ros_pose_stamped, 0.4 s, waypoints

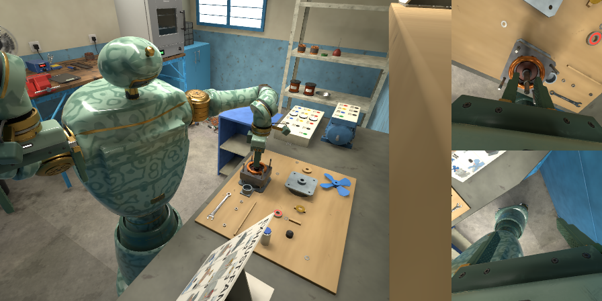R 318 -277 316, 0 0 -100, 0 -100 0, 110. L 360 318 114, 0 0 -100, 51 -86 0, 29. Base. Camera 777 -272 633, -59 59 -56, 69 72 3
right_pose: {position: {x: 0.3182, y: -0.2773, z: 0.3157}, orientation: {x: 1.000, y: 0.000, z: -0.001, w: 0.000}}
right_gripper: {position: 0.1100}
left_pose: {position: {x: 0.3595, y: 0.3175, z: 0.1139}, orientation: {x: -0.964, y: -0.264, z: -0.002, w: 0.001}}
left_gripper: {position: 0.0288}
base: {forward: 0.0000, left: 0.0000, turn_left: 0.000}

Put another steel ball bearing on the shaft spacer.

right_pose: {position: {x: 0.3182, y: -0.2776, z: 0.3156}, orientation: {x: 1.000, y: 0.000, z: -0.001, w: 0.000}}
left_pose: {position: {x: 0.3767, y: 0.3105, z: 0.1768}, orientation: {x: -0.964, y: -0.265, z: -0.001, w: 0.001}}
left_gripper: {position: 0.0361}
